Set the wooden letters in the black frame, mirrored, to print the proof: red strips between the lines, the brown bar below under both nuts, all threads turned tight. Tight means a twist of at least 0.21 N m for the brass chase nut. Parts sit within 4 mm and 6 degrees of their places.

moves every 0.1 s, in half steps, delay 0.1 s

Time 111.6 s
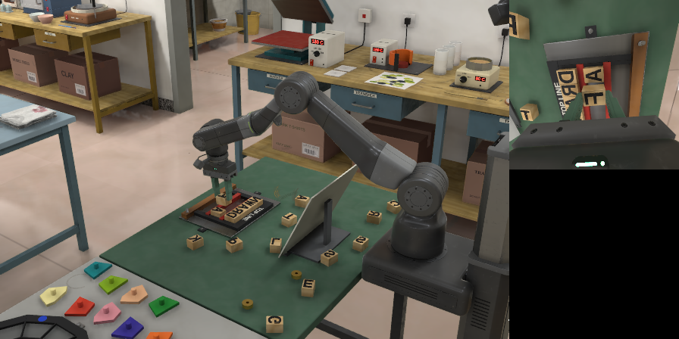C526 R467746691508599494420510559041e526639647

R504498501
hold
R502498500
R502500500
R502506499
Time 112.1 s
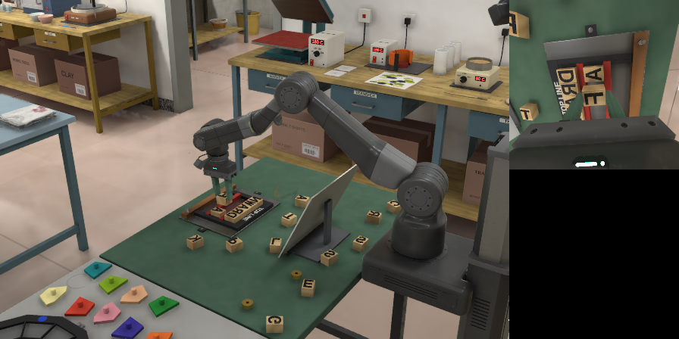C526 R468746691508599494420510559041e526639647

R502514499
R502518499
R500518498
R500516498
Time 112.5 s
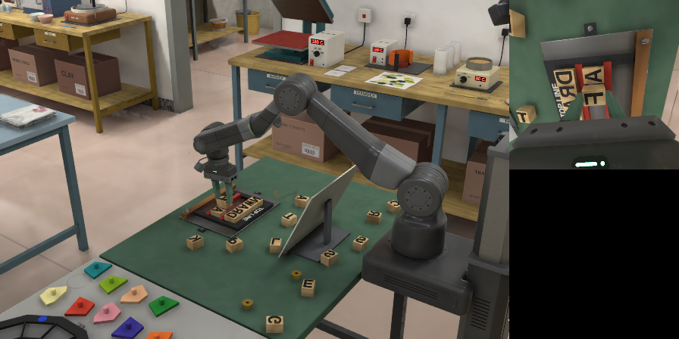C526 R468750691508599494420510559041e525641647

R499514498
R499508498
R498502500
R500504500503500505500
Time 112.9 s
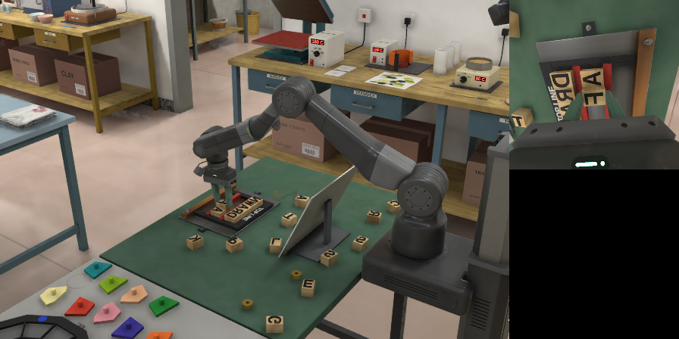C526 R467752691509599494420511559041e524643647

R500508500506500510500
R502510499507500512500
R502510499508500510500
R500512498504500507500
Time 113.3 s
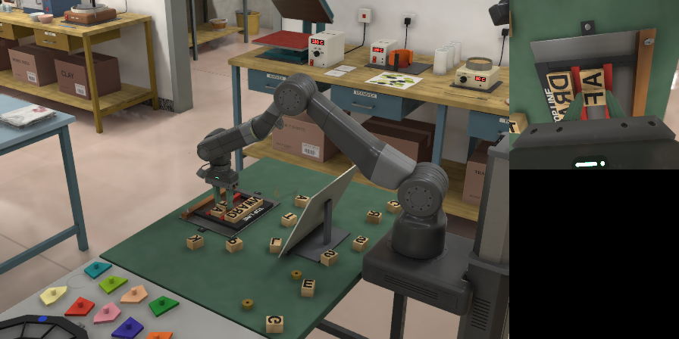C526 R468754691502600498419503559041e525641647

R500508500503500505500
R500504500
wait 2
R500500500500500500510
R500500500500500500508
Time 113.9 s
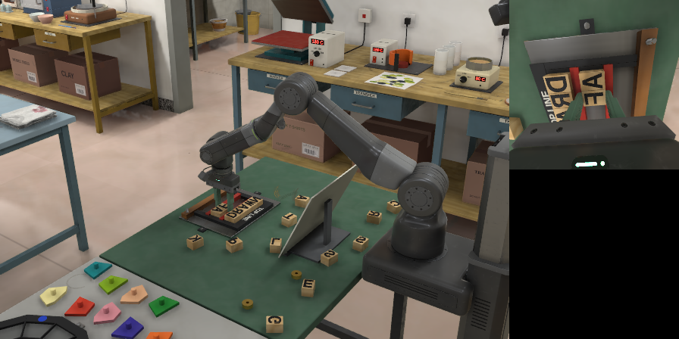C526 R468756691500600500419500559041e525640646

hold
hold
hold
hold
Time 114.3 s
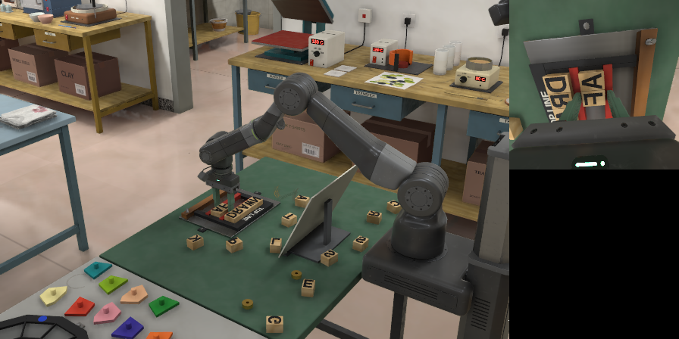C526 R467756691501600500419500559049e525640646

hold
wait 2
R502482499
R507466498500502500505
R520456495500516500500
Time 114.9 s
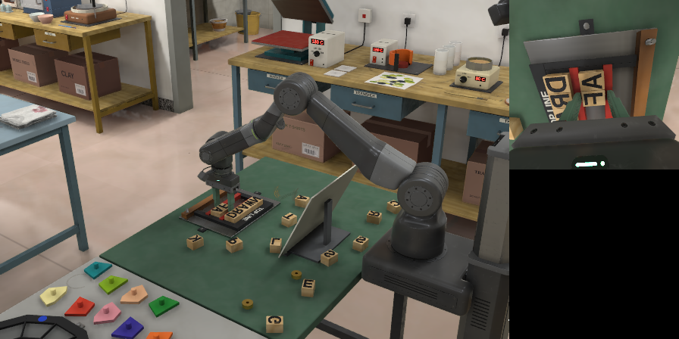C526 R467755691500600500419500559049e525639646

R540458489500536500500
R573472481500564500500
R602490471500590500500
R620498465500606500500
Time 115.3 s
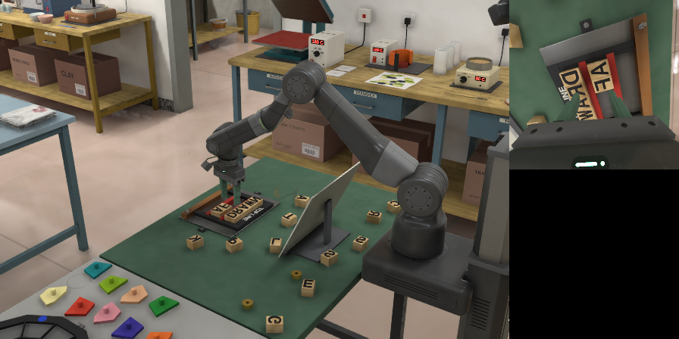C526 R476747688500600500438500579054e532630644

R626498463500614500500
R628498463500616500500
R624500464500612500500
R608502469498598500500
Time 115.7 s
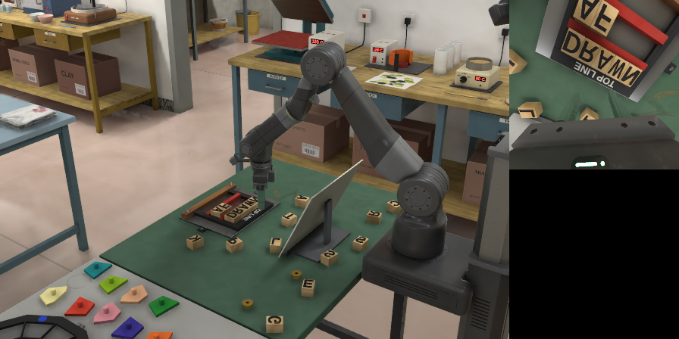C526 R503747681500600500516500599054e545616641

R587506474498578500500
R553514484500548498500
R522520493500522498500
R507518498
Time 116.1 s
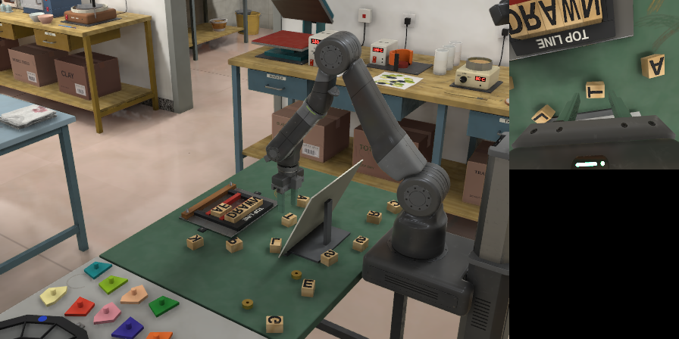C526 R521749675500600500568500573054e552610639

R502510499
R502502499500500500500
hold
hold
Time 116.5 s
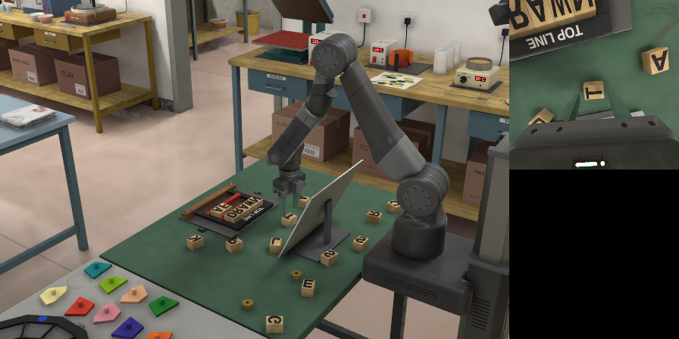C526 R522752675500600500570500571054e550612640

hold
R500508498
R500516498
R500524498
R502526499
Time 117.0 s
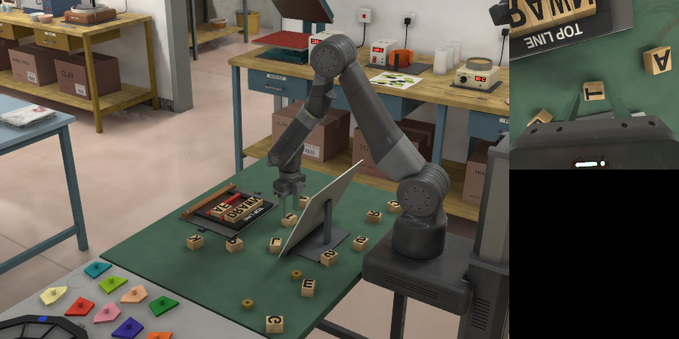C526 R522754675500600500570500571054e548614642

R502518499
R502510500
hold
hold
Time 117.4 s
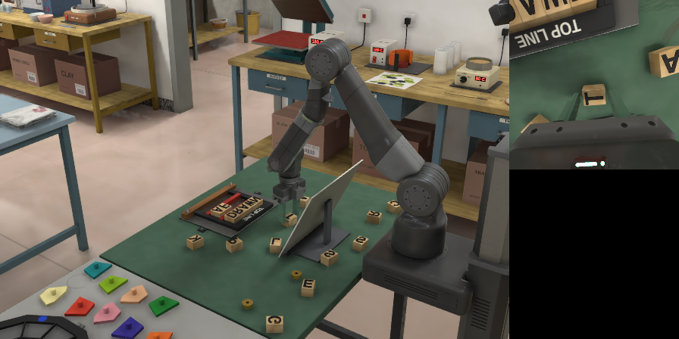C526 R522758675500600500570500571054e546616643

hold
R500500498500500500476
hold
hold
R502498499
